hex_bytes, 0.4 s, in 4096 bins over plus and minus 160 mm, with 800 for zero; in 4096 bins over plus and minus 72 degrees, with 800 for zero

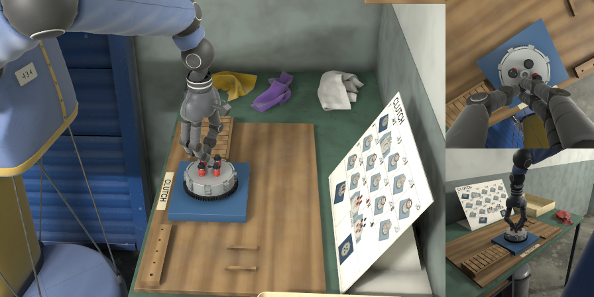R -72 874 1302, 1 100 0, -63 1 -77, 0, tips 0 -11 176, 15 9 178, -15 9 178. Base. Camera 1805, -2 56 83, 100 3 0

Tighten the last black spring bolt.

82380C8017FD7FFCABFFF800800800800800800800800800800800800
